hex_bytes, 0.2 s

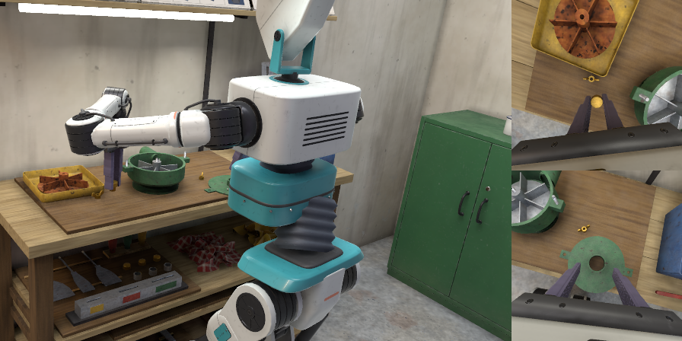R 28 612 1717, -26 94 23, 67 0 74, 77. L -352 639 1504, 0 100 0, 36 0 93, 26. Base. Camera 708, 4 34 94, 99 -12 0

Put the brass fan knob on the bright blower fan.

80080080080080080065080180163A800800800FFF800800800
